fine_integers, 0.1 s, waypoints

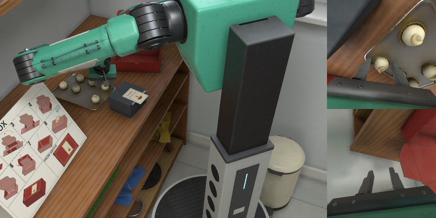R 601 -82 976, 75 10 -65, -10 99 4, 38. L 478 334 848, 26 -6 -96, 24 97 0, 52. Base. Camera -883 567 1999, 68 -25 -69, -35 -94 -1
60139,-8152,97607,-952,22835,928,3831,47778,33355,84814,3544,28476,-434,5217,0,0,0

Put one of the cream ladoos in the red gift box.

60241,-8158,97513,-950,22837,931,3831,47939,33351,84474,3543,28402,-438,5217,-15,-12,0
